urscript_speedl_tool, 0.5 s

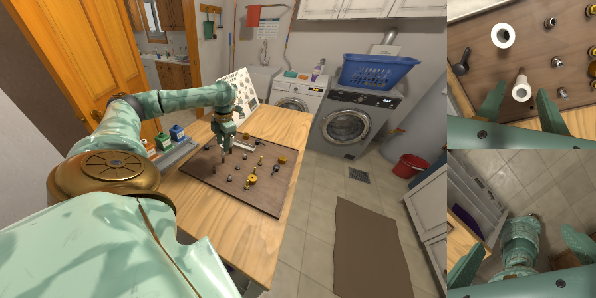R 354 229 22, 0 100 0, 57 0 -82, 110. L -3 379 492, -1 100 1, 51 1 -86, 45. Base. Head 55 39. Camera 489, 0 63 78, 100 0 0

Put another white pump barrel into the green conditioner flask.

speedl(in_tool([0.000, 0.000, 0.000, 0.00, 0.00, 0.00]), a=5) # right
rq_move(0) # right
speedl(in_tool([0.000, -0.001, 0.002, 0.00, 0.00, 0.02]), a=5) # left
rq_move(200) # left
set_base([0.000, 0.000, 0.000])
set_head([0.00, 0.00])
